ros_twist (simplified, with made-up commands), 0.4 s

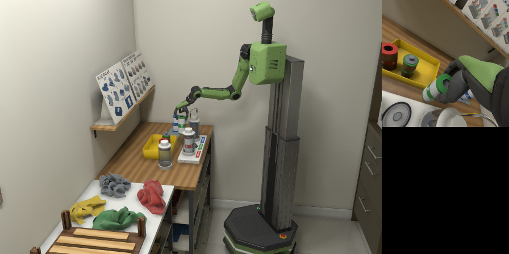R 487 -348 212, 0 -1 -100, 81 -59 0, 48, tips 16 13 124, 24 76 125, 6 76 125, -10 42 57. Base. Camera 1221 2078 1141, -29 -88 -37, -95 32 -1

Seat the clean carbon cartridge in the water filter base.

twist: {linear: {x: -0.079, y: 0.187, z: -0.054}, angular: {x: 0.00, y: 0.00, z: 0.66}}
gripper: {position: 0.033}
thumb: {thumb_x: 0.000, thumb_y: 0.000, thumb_z: 0.000}
index: {index_x: 0.000, index_y: 0.000, index_z: 0.000}
middle: {middle_x: 0.000, middle_y: 0.000, middle_z: 0.000}
ring: {ring_x: 0.000, ring_y: 0.004, ring_z: -0.003}
cmd_vel: {linear: {x: 0.000, y: 0.000}, angular: {z: 0.000}}
